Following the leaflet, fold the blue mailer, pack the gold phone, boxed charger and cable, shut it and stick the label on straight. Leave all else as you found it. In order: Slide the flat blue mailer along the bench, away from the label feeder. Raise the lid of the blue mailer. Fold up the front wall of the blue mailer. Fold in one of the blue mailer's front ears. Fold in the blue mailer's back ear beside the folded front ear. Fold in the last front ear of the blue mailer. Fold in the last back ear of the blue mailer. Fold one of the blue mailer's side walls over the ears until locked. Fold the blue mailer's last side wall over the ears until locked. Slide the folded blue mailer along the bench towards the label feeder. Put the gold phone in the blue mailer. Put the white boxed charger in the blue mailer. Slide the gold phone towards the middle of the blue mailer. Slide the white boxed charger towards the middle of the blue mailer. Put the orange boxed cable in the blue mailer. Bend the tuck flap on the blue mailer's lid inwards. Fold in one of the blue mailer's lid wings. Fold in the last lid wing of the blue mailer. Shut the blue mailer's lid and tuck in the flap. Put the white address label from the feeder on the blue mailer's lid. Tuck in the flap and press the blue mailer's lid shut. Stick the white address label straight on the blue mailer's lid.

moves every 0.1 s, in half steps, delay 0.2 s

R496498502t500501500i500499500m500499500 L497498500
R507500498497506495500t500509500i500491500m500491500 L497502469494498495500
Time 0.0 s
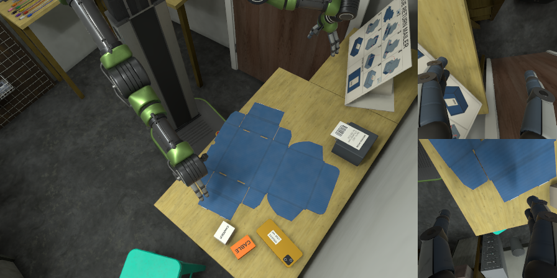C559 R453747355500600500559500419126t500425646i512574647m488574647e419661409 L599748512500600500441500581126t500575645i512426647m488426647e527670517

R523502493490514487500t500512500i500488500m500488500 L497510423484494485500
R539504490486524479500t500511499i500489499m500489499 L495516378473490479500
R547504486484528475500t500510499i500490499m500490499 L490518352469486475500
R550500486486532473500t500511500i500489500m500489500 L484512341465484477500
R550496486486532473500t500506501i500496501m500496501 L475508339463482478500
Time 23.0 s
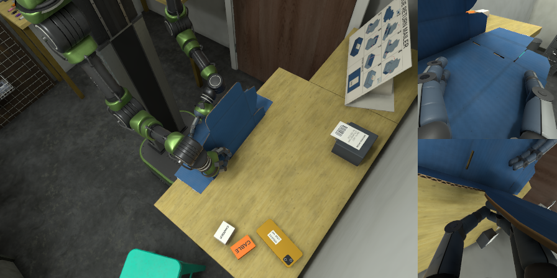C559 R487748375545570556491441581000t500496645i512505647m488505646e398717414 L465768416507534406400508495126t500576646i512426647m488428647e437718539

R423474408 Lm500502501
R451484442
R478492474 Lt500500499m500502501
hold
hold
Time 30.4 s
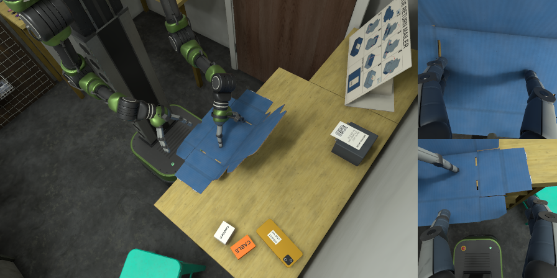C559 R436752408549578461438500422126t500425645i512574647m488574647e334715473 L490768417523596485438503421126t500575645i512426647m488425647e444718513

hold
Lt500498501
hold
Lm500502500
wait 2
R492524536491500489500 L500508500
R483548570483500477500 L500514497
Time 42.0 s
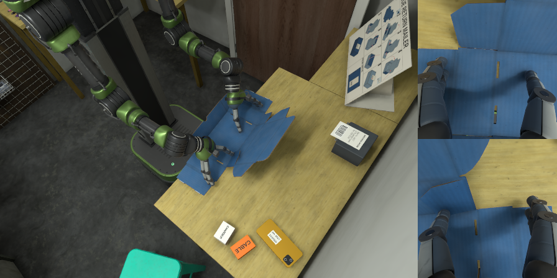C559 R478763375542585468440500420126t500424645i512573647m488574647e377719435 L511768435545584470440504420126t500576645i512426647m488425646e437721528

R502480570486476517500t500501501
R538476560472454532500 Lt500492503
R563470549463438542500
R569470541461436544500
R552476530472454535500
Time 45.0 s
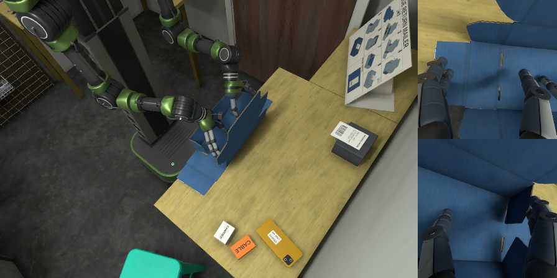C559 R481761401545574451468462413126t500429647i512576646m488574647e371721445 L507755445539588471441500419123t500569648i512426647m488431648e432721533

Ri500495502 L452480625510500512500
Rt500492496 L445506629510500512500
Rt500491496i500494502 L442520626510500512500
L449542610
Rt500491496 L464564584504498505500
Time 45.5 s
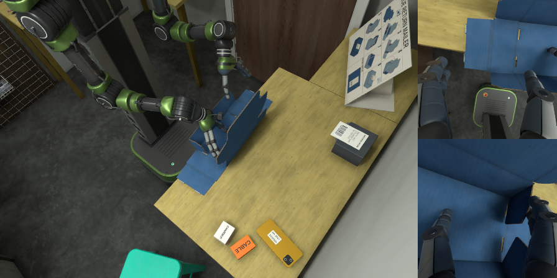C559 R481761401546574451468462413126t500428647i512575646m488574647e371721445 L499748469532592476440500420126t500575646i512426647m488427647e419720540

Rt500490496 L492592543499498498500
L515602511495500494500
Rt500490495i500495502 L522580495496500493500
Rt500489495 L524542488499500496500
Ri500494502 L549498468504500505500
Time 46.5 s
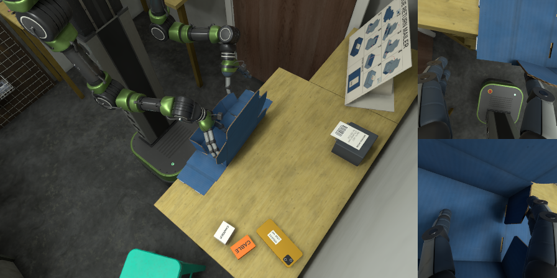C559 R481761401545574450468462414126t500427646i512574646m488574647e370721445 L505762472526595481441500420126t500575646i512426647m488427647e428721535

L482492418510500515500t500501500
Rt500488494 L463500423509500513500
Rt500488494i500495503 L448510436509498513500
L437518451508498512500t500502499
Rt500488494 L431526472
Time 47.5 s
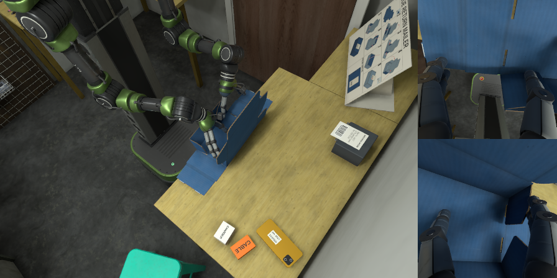C559 R481761401545574450468461414126t500425645i512575647m488574647e371721445 L493764452511599492441500419126t500575645i512426647m488427647e436721529

hold
L503494503
L522466510
L538436520
Ri500494502 L542418530
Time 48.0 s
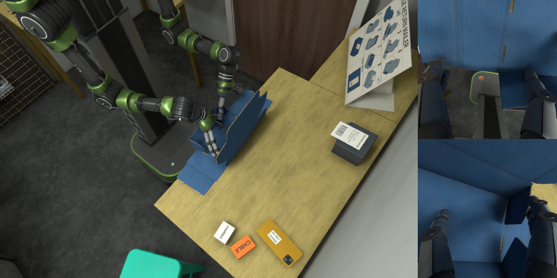C559 R481761401545574450468461414126t500424645i512574647m488574647e371721445 L492764452511599492441500419126t500576645i512426647m488427647e435721530

Rt500489495 L535414538t500500501
L526418543t500499501
Rt500490495 L519424541
L513446531
hold
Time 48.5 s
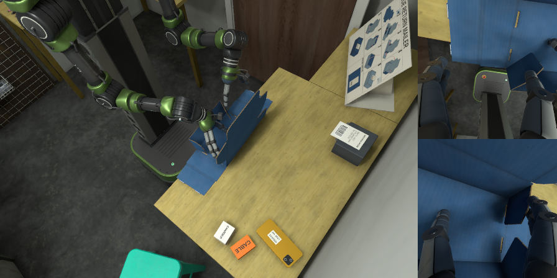C559 R481761401545574450468462414126t500424645i512574647m488574647e371721445 L499748458511599491441500419126t500575646i512426647m488427647e439721528

Rt500491495
hold
hold
L501500502
Rt500491495
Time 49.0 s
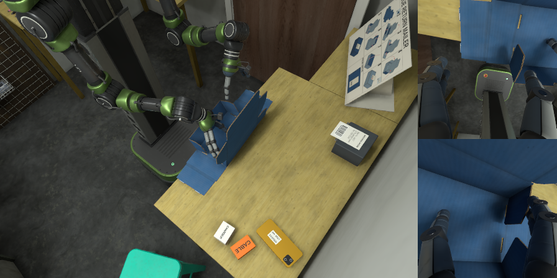C559 R481761401545574450468462414126t500424645i512574647m488574647e371721445 L500744461511599492441500419126t500575646i512426647m488427647e440721527

hold
Rt500492496 L503502500
hold
hold
hold
L508502501
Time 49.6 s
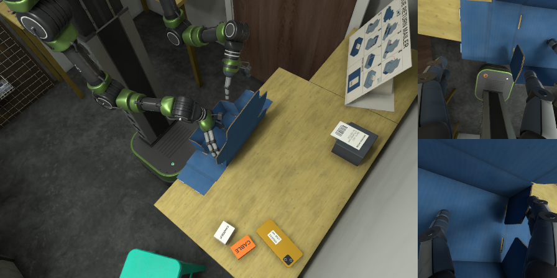C559 R481761401545574450468462414126t500424645i512574646m488574647e371721445 L500744461511599492441500419126t500575646i512426647m488427647e440721527

L544508502501502502500
L586516505504502502500
Rt500493497 L621522507
L636528508505500503500
L640532507508500503500
L640538504511500504500
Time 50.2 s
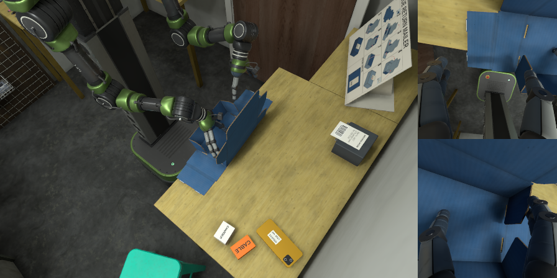C559 R481761401545574450468462414126t500424645i512574647m488574647e370721445 L513747461510599493440501420126t500575646i512426647m488427647e451719521

L638544498512500505500
L633546489512498505500
L621546463511498504500
L599544434510498502500
L545540417511500504500
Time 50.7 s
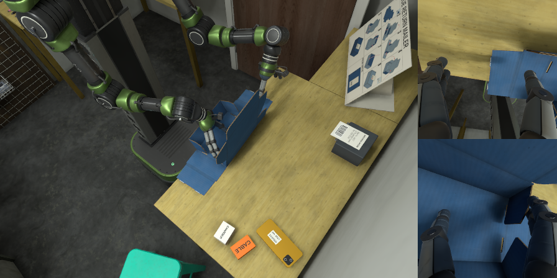C559 R481761401545574450468462413126t500425645i512574646m488574647e370721445 L540755461506600500441504420126t500575646i512426647m488427647e473709512

Rt500493496 L488534418511500507500
L439526463509500508500
L411518513
Rt500493497 L396512536496500498500
L391506533485500489500
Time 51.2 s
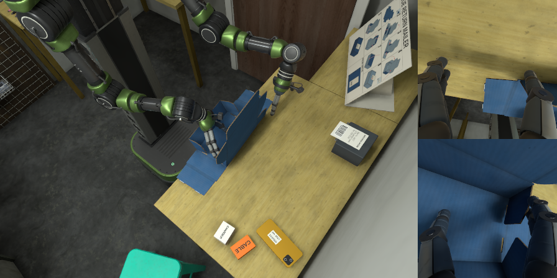C559 R481761401545574450468462413126t500425645i512574646m488574647e370721445 L544762449502600508441507420126t500575646i512426647m488427647e478704505

L390504507472502474500
Rt500493497 L396504483462504459500
L408506460453504451500
L425508446449502446500t500501499
L448510434454502452500
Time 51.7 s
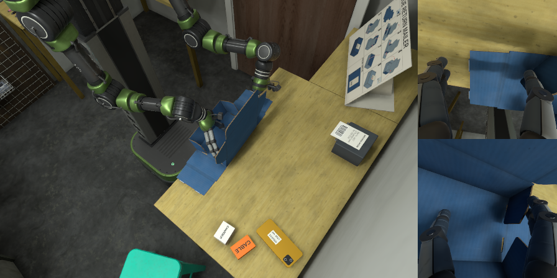C559 R481761401545574450468462413126t500425645i512574647m488574647e370721445 L524764451516598493441504419126t500574646i512426647m488427647e452718519

R497518503497498505500 L470510428463500460500
L493510427478500474500t500503499
L508508430
L512506450
hold
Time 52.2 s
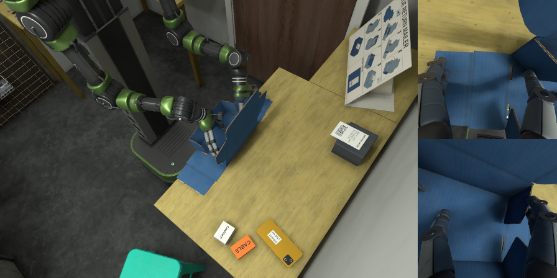C559 R481761401546574450468462413126t500425645i512574647m488574647e370721445 L516765437541586470441500419126t500575645i512426647m488427647e440721525

L504502489
Ri500494503
hold
L498500501
L482494513
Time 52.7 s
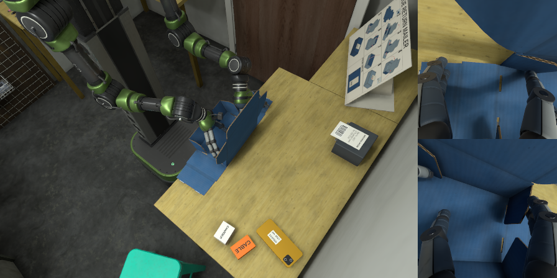C559 R481761401546574450468462413126t500425646i512574647m488574647e370721445 L518766433542585469440500420126t500576645i512426647m488427647e442720523

Ri500493502 L463484521
L446470517
L443454507499500498500
L451424516495500494500t500499500
Rt500494497 L463398540491500489500
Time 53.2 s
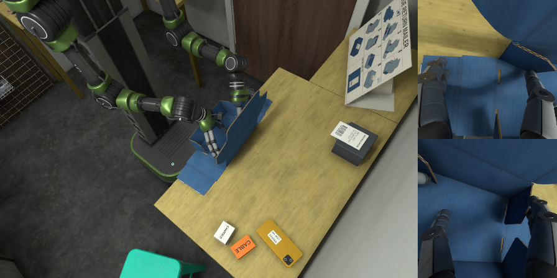C559 R481761401546574450468462413126t500425645i512574647m488574647e370721445 L512763435543585469441500419126t500576645i512426647m488427647e437721527

L484406580487500482500
L507432615485500479500
L523462641482500476500
L531480644481500474500
Ri500494502 L524490608
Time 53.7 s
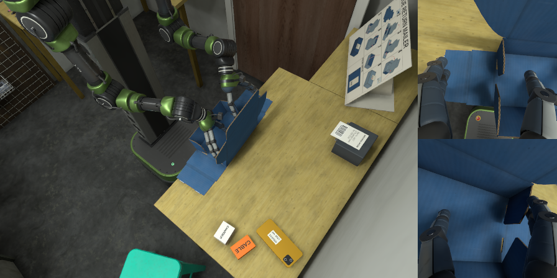C559 R481761401546574450468462413126t500425645i512574647m488574647e370721445 L508747447550578463441500420126t500575645i512426647m488427647e425721538

L514494562492498488500
hold
Ri500495502
hold
hold
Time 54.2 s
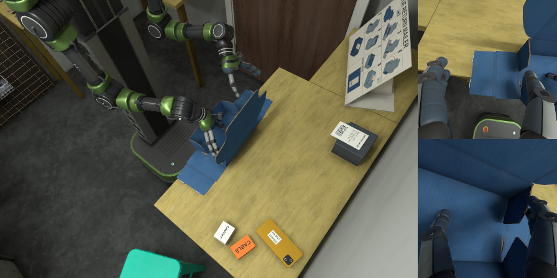C559 R481761401546574450468462414126t500425645i512573647m488574647e370721445 L512745463558570457441500420126t500575645i512426647m488427647e415719542

Ri500495502
L502502509499500498500
L516512549492500488500
L531526595485500479500
L547546626481498469500
Ri500495502 L559564631480494462500
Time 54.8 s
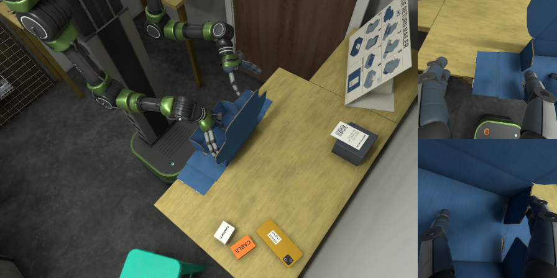C559 R481761401546574450468462413126t500425645i512574647m488574647e370721445 L514747469561566455441500420126t500575645i512426647m488427647e412719541

L568580626481492456500
L570592616482490452500
L554610594477492449500
L533624569472494442500
L506612532470498447500
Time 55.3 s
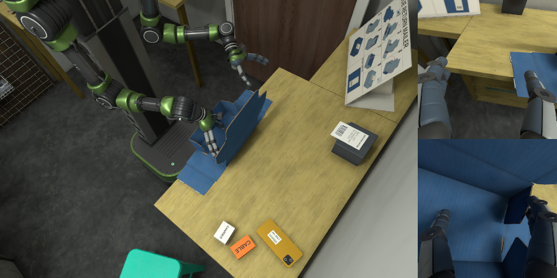C559 R481761401546574450468462413126t500425645i512574647m488574647e370721445 L526761492577539450444505417126t500575645i512426647m488427647e410719532

L488584495474498454500
L467546452484498469500
L451516421
L452502425
L467496452
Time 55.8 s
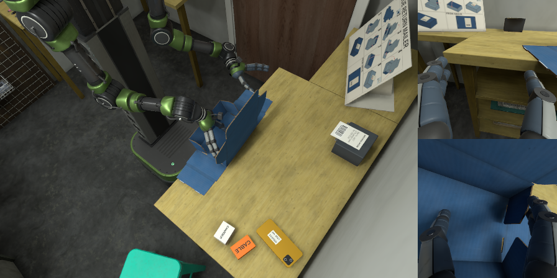C559 R481761401546574450468462413126t500425645i512574647m488574647e370721445 L525776490584508447447507416126t500575645i512426647m488427647e417720532

L485498479
hold
hold
hold
hold
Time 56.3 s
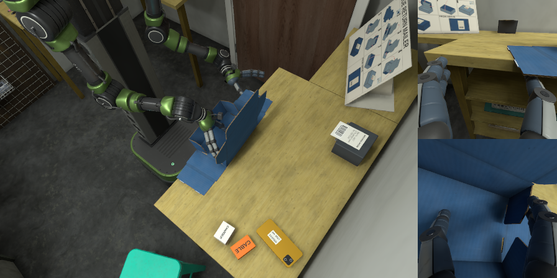C559 R481761401546574450468462413126t500425645i512574647m488574647e370721445 L520776484585507447447507416126t500575645i512426647m488427647e413719534

hold
L502500499
L500500497
Rt500494498
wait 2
R497520503
R500520506 L503500503 B500498500
R503520510t500493496 L508500509 B500495500
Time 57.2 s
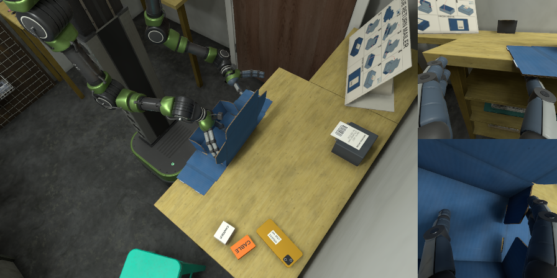C559 R481761401546574450468462413126t500425646i512574647m488574647e370721445 L520776484584507447447507416126t500575645i512426647m488427647e414719534

R509520516 L513500512 B500492500
R511520519 L517498517 B500489500
R515520524 L520498520 B500488500
R514518525t500495497 L519500523 B500488500
R512518524 L517500520 B500490500
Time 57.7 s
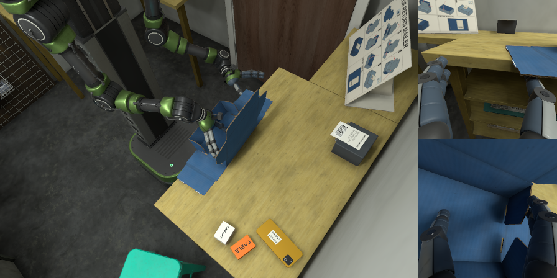C559 R481761400546574450467462414126t500423645i512574647m488574647e369720442 L520775483584507447447507416126t500575645i512426647m488427647e412720530

R508518519t500497498 L514500517 B500493500
Rt500497499
hold
Rt500497499
hold
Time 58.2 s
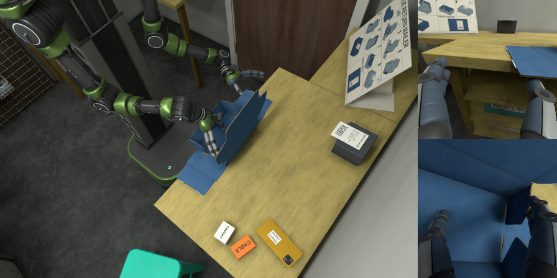C559 R481761401546574450467462414126t500424645i512574647m488574647e368720439 L520775484585507447447507416126t500575645i512426647m488427647e413720527

hold
Rt500495498
L500500500
hold
hold
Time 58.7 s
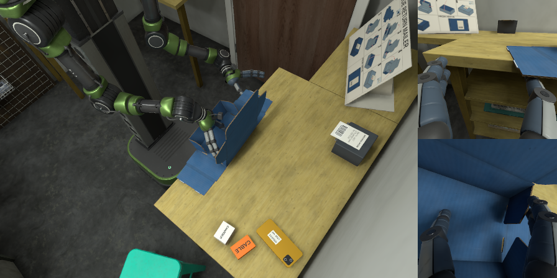C559 R481761401546574451468462413126t500426646i512574647m488574647e368720439 L521775484585507447447507416126t500575645i512426647m488427647e413720527

R500510500500500503500t500494497 L497472497505502493500t500491500i500509500m500508499
R497518500497500505500i500494501 L496444493511504488500t500487500i500512500m500511499
L495418488523510483500t500488500i500511500m500510500
Ri500494502 L496406483531514484500t500497500i500499500m500499500
R497520503 L496406477530518492500t500490501i500507501m500508501
L495410470525522502500t500477502i500519502m500519502
R497520503497498505500 L497416463514528520500t500464499i500530501m500530501
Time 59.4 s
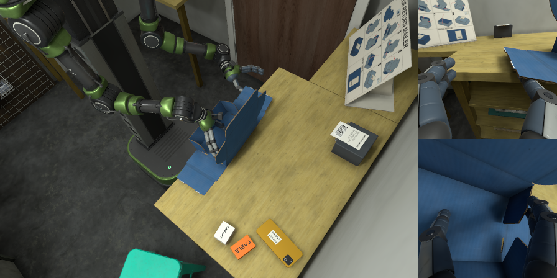C559 R481761401546574450468462413126t500425645i512573646m488574647e369720439 L520763482582507443443521420109t500562646i512436647m488436647e406719527

L494422456507530536500t500468495i500527498m500527498
Rt500494498 L486432449503526556500t500520498i500489498m500489498
L473442444501518572500t500537499
L463460447497506579500t500540497i500480499m500480499
R497520500 L457478453492494580500t500524494
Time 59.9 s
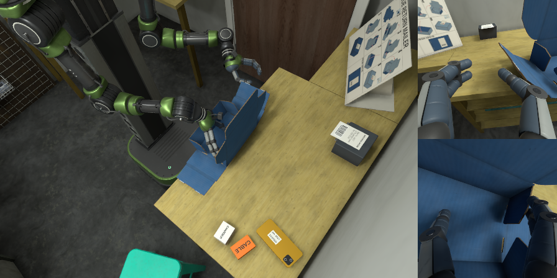C559 R481761401546574451468462413126t500426646i512574646m488574647e368720439 L518748474568527431427515434068t500542647i512456648m488456648e409719528

L455492460488484581500
Ri500495503 L455498462487482580500t500505498
Rt500493497 L451502461484480580500t500499500
Rt500493496 L447506456484480580500t500496501
L441510453484478580500t500494502
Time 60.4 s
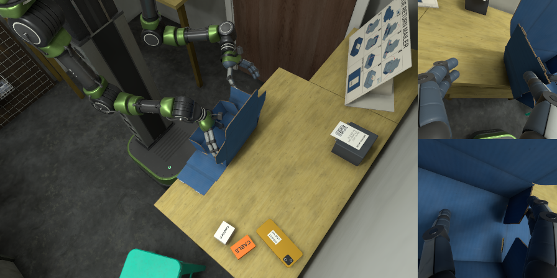C559 R481761401546574451468462413126t500425646i512575647m488574647e368720439 L509745465549555432434472430112t500572642i512443647m488443647e409720531

Ri500494502 L437512451484478582500t500494502
L427516449481474598500t500494502
L420518447477470615500t500494502
L419522448476468620500t500495501
L426522450480468609500
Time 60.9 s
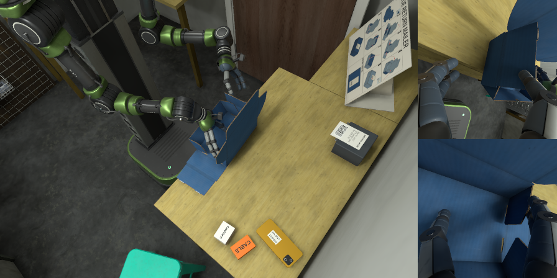C559 R481761401546574451468462413126t500425645i512575647m488574647e368720439 L497748456523568431474436428102t500562645i512443647m488443647e407719534

Ri500493502 L447520450494462579500t500499500
L471514448512454551500
L491508447525450529500
L507504444534456518500
Rt500494497 L522502442540470516500
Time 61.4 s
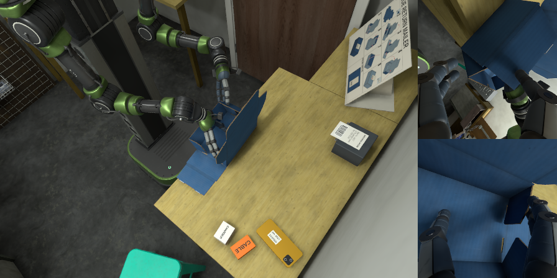C559 R481761401546574450468462413126t500425645i512574646m488574647e369720439 L485752446500570429534433434098t500558645i512443647m488443647e405718541

L528508447544486515500
L526520459548498517500
L519532476548500517500i500503500
L515536490547500515500
L517530504547520502500i500504501
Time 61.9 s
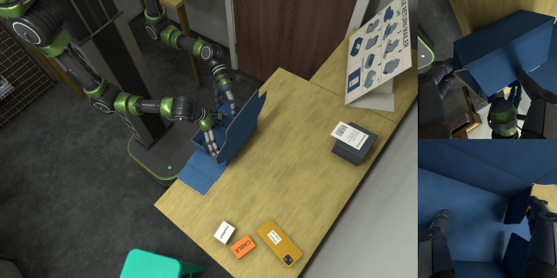C559 R481761401546574450468462413126t500425645i512574646m488574647e369720439 L488754437500587451550458424099t500558645i512440646m488443647e419721535

Rt500494498 L522518523548554488500i500504501
L521510527540566482500
L515506521526552488500
L507504515t500497501i500499500
Lt500496501
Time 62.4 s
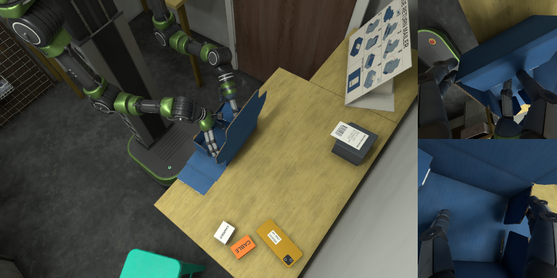C559 R481761401546574451468462413126t500425646i512574646m488574647e368720439 L491758439497598479529481406100t500561645i512444647m488443647e428721526

Rt500495497i500495502
Lt500496501
hold
Ri500494503 L500502500t500496501
hold
